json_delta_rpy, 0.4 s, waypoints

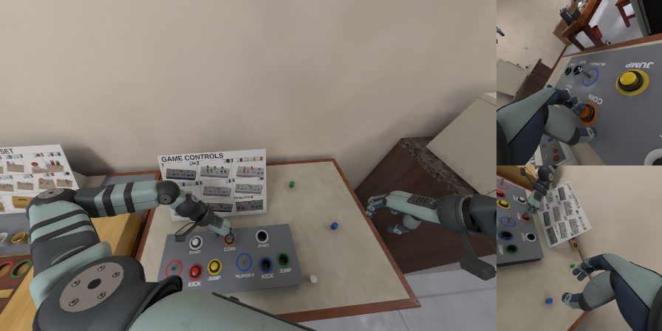R 367 -244 1131, 0 0 -100, 64 77 0, 33, tips 12 16 104, 20 62 105, 5 62 105, -8 34 55. L 295 165 886, 0 -2 -100, -4 100 -2, 32, tips 13 -16 105, 20 -61 105, 5 -61 105, -8 -34 55. Base. Head 16 49. Camera 125 20 1520, 63 18 -76, 28 -96 0

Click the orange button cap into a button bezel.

{"right": {"position": {"x": 28.4, "y": 18.5, "z": -1.8}, "rotation": {"roll": 0.0, "pitch": 0.0, "yaw": -1.4}, "thumb": {"thumb_x": -0.1, "thumb_y": 0.1, "thumb_z": 0.0}, "index": {"index_x": 0.0, "index_y": -0.2, "index_z": 0.0}, "middle": {"middle_x": 0.0, "middle_y": 1.0, "middle_z": 0.0}, "ring": {"ring_x": 0.0, "ring_y": 0.1, "ring_z": -0.6}}, "left": {"position": {"x": 1.1, "y": 2.9, "z": 7.7}, "rotation": {"roll": 1.0, "pitch": 0.2, "yaw": 0.9}, "grip": 0.44, "thumb": {"thumb_x": 0.1, "thumb_y": 0.4, "thumb_z": 0.0}, "index": {"index_x": 0.0, "index_y": -4.1, "index_z": 1.0}, "middle": {"middle_x": 0.0, "middle_y": -3.4, "middle_z": 1.0}, "ring": {"ring_x": 0.0, "ring_y": -0.2, "ring_z": 0.1}}, "base": {"forward": 0.2, "left": 0.1, "turn_left": 0.0}, "head": {"pan": -0.1, "tilt": 0.0}}
